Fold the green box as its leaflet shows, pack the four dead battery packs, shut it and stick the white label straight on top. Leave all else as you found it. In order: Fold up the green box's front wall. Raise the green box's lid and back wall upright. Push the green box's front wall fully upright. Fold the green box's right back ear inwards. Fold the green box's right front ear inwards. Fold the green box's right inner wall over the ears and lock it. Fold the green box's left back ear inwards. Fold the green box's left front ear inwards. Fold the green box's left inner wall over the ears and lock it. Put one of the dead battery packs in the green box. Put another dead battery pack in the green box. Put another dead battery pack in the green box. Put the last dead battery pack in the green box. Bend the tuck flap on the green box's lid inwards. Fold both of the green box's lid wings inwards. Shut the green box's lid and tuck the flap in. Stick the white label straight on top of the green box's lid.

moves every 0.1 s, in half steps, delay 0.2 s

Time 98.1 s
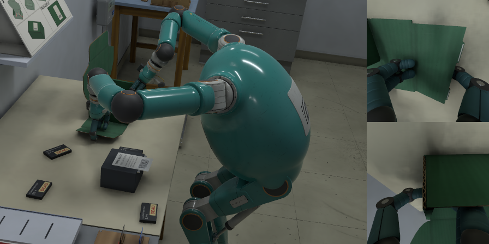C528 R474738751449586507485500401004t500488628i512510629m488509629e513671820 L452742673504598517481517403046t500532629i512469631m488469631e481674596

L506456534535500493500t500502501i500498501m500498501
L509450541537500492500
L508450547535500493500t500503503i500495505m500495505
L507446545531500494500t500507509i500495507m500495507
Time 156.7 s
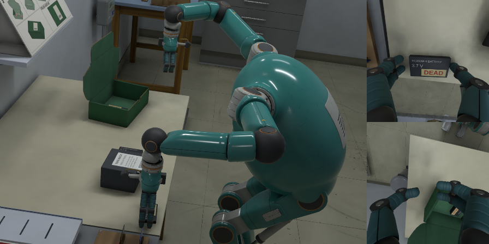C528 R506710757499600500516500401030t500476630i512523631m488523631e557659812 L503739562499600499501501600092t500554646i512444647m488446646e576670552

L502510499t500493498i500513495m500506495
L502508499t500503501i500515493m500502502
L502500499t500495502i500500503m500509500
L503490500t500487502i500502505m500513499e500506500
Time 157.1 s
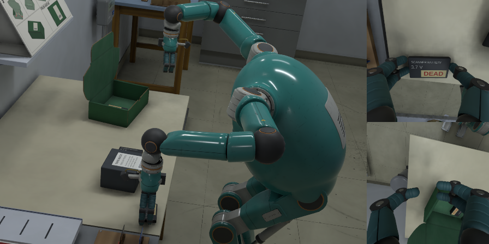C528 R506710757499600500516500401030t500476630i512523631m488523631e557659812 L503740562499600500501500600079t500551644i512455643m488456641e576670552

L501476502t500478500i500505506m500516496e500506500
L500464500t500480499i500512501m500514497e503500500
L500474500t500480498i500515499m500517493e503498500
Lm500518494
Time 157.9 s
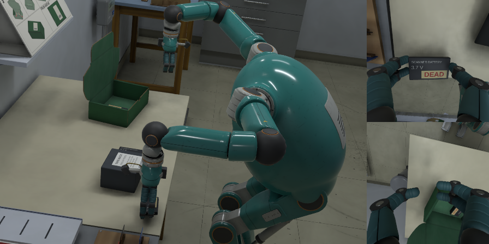C528 R506710757499600500516500401030t500476630i512523631m488523631e557659812 L503734562500600500501500600077t500551645i512457646m488458640e577671552

L507464532
L516428563500498500500
L521420583499496498500i500513499m500516497e494500499
L517430588499492498500e479500499
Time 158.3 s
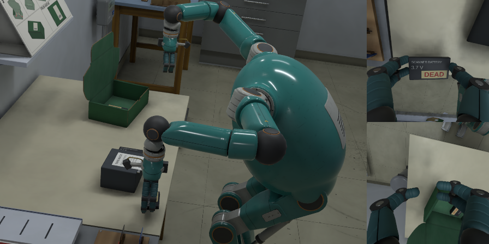C528 R506710756499600500516500401030t500476630i512523631m488523631e557659812 L504729567500600500501500600077t500551645i512457646m488458640e577670552

L503448596502484499500e457490500
L491468606502476499500e434482503
L478484613502472499500e415478508
L472492615502470499500
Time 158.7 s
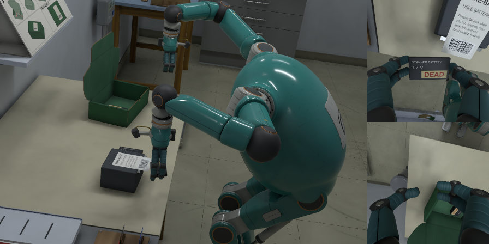C528 R506710756499600500516500401030t500476630i512523631m488523631e557659812 L506715590500600499489501599077t500551645i512457646m488458640e569668552

L471496616502468499500
L471496613500466500500
L470494614501466502500
L470494614503466500500
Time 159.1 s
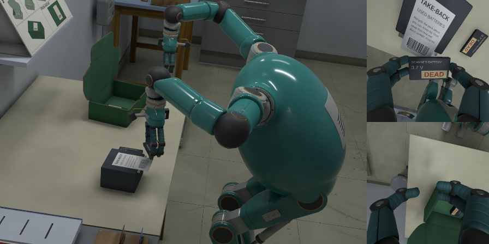C528 R506710757499600500516500401030t500476630i512523631m488523631e557659812 L500714612500600499469501595077t500551645i512457646m488458640e552663555

L471496613502468499500
L472496615500468500500e400474580
L471494616501466502500e410472587
L470494614501466502500e421474591
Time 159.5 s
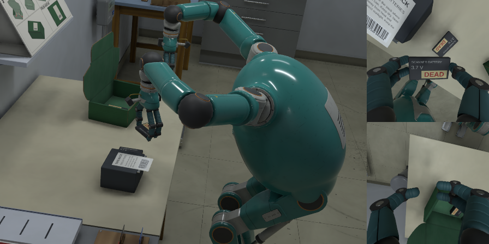C528 R506710756499600500516500401030t500476630i512523631m488523631e557659812 L494713637501600499446501584077t500551645i512457646m488458640e528658568

L471496613503468500500
L470496614501468502500
L470498614501470502500
L470500614501472502500
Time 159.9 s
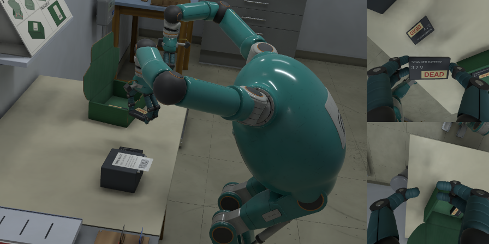C528 R506710757499600500516500401030t500476630i512523631m488523631e557659812 L487712663500600500427500568077t500551645i512457646m488458640e510653588

L470504614500474500500e464492611
L470508612501478502500
L470510612501480502500
L468510613501478502500
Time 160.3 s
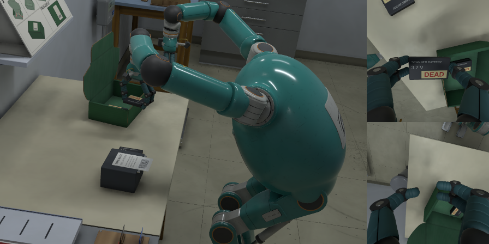C528 R506710757499600500516500401030t500476630i512523631m488523631e557659812 L481713688501600499414501551077t500551645i512457646m488458640e499651613

L468510613501478502500
L469510610501480502500
L469518604501480502500
L468530593501480502500
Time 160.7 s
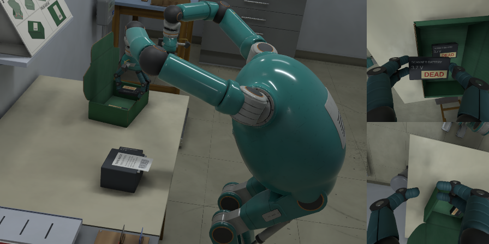C528 R506710757499600500516500401030t500476630i512523631m488523631e557659812 L474715713501600499407501537077t500551645i512457646m488458640e496654639

L471560560
L475586530
L482588509
L491574502501500502500
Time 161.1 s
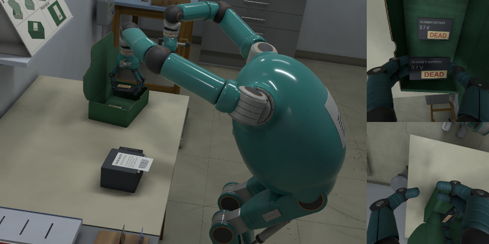C528 R506710757499600500516500401030t500476630i512523631m488523631e557659812 L468725731501600499404501526077t500551645i512457646m488458640e499662662

L497546500
L499522498t500485500i500510499m500512499
L499508498t500495500i500503500m500504500
L500506497t500501500i500499501m500499501
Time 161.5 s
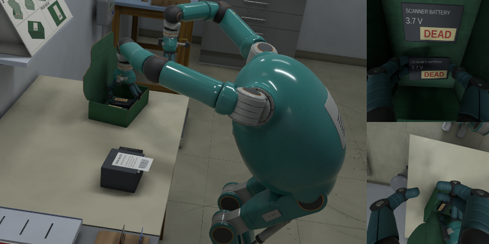C528 R506710757499600500516500401030t500476630i512523631m488523631e557659812 L467739731500600500404501526077t500551645i512457646m488458640e498671664

Lt500502500i500498501m500498503
Lt500503500i500496501m500498505
Lt500504500i500495500m500496505
Lt500504500i500492500m500492503
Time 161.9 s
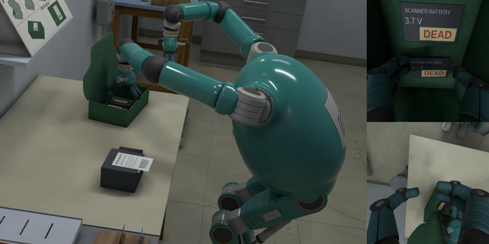C528 R506710757499600500516500401030t500476630i512523631m488523631e557659812 L466739731500600500404500526081t500553645i512456646m488455642e498671664

Lt500501500i500491500m500494502
L500504500t500497500i500491500m500497501
Li500491500
hold
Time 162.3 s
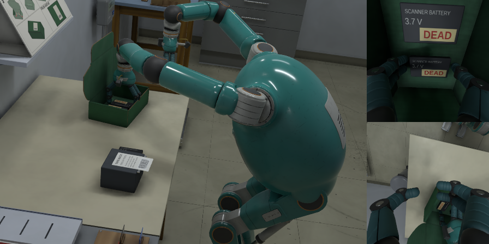C528 R506710757499600500516500401030t500476630i512523631m488523631e557659812 L466739731500600500404500526089t500556645i512452646m488448646e498671664

Lm500501500
hold
L500500500i500501500
L501488502i500503500
L504448499i500504500m500501500
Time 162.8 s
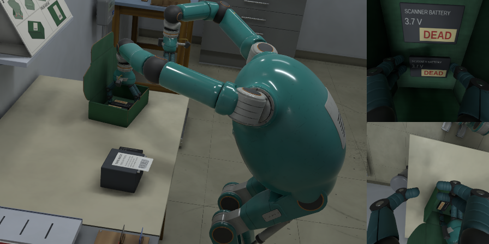C528 R506710757499600500516500401030t500476630i512523631m488523631e557659812 L466739731501600500404501526090t500553645i512444646m488448646e498672664

L508408497
L513402485500498500500e505436481
L519418465500496500500t500504500i500496500m500495500
L517448437500492500500t500508500i500492500m500491500
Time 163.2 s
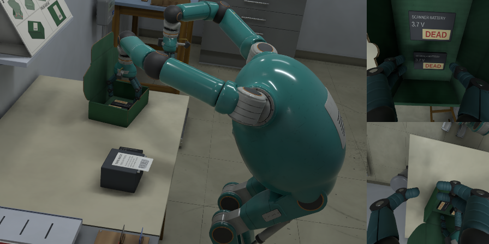C528 R506710757499600500516500401030t500476630i512523631m488523631e557659812 L467728731500600500404500526088t500553645i512448646m488449646e499666663

L513474409499488498500
L514488393499486498500i500495500
L513494389500486500500m500498500
L513502389499490498500
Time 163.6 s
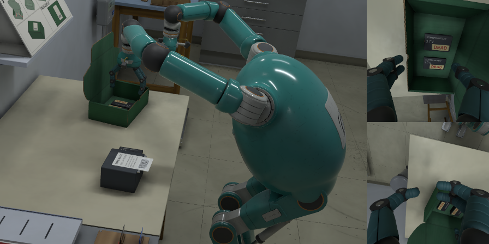C528 R506710757499600500516500401030t500476630i512523631m488523631e557659812 L471716718500600500402500521100t500559645i512442646m488442646e497655647

L513510389500494497500
L513518389500496497500
L514522391499498498500
L518528393499498498500e528504405
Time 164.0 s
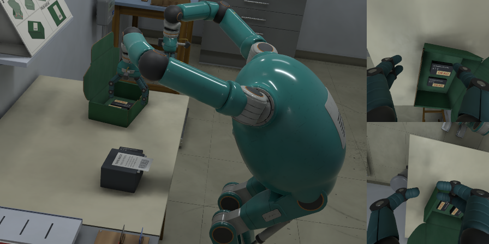C528 R506710757499600500516500401030t500476630i512523631m488523631e557659812 L474716693499600500401499513104t500561645i512440646m488440646e497652622

L521536396
L520540399
L520542399
L521542400
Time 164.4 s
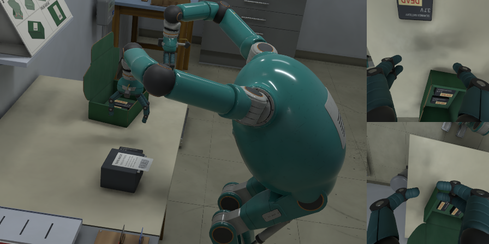C528 R506710757499600500516500401030t500476630i512523631m488523631e557659812 L477722670500600501401500511104t500561645i512440646m488440646e503654599

L520540404497498500500
L514526436
L507514470500500500500
L501504492
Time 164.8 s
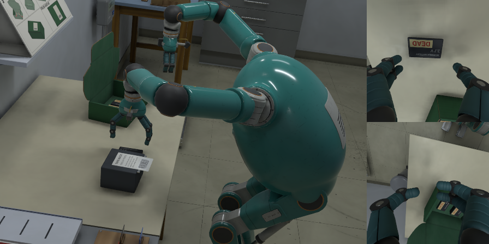C528 R506710756499600500516500401030t500476630i512523631m488523631e557659812 L482731648500600500401500511104t500561645i512440646m488440646e513659581

hold
hold
hold
L497512500t500496500i500504500m500504500
L497526500t500494501i500504501m500504501
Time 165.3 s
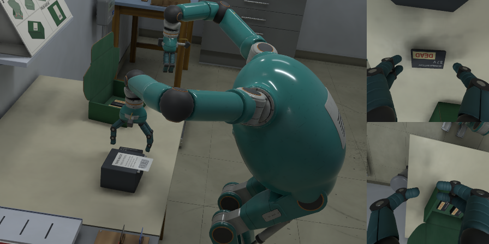C528 R506710757499600500516500401030t500476630i512523631m488523631e557659812 L483733644500600500401500511104t500561645i512440646m488440646e515660578

L497530500t500497500i500503500m500504500e493500508
L498528501t500497501i500503501m500503501e495502504
L500522500t500492501i500506501m500506501e495506504
L500518500t500496500i500506500m500506500
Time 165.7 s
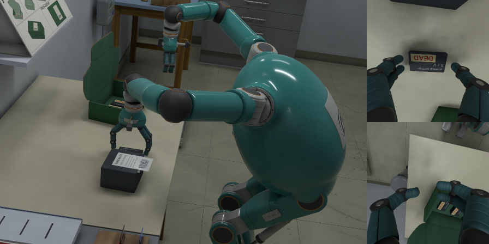C528 R506710757499600500516500401030t500476630i512523631m488523631e557659812 L482737643500600500401500511096t500556646i512443647m488443647e514660578

L500512500t500492500i500511500m500511500
Lt500493500
Lt500492499i500512499m500512498
Lt500492497i500513495m500513494
